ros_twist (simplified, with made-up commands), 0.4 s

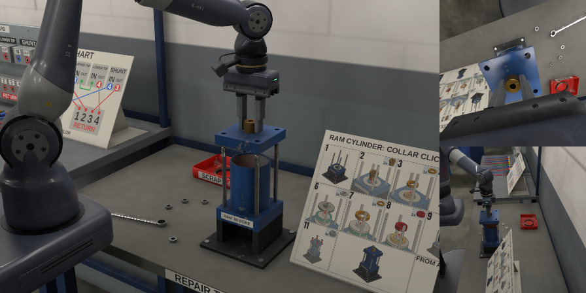R 405 -284 290, 0 0 -100, 0 100 0, 30. Base. Camera -528 -850 665, 77 53 -36, 57 -82 -2

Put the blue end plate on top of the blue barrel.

twist: {linear: {x: 0.001, y: -0.001, z: -0.011}, angular: {x: 0.00, y: 0.00, z: 0.00}}
gripper: {position: 0.016}
cmd_vel: {linear: {x: 0.000, y: 0.000}, angular: {z: 0.000}}
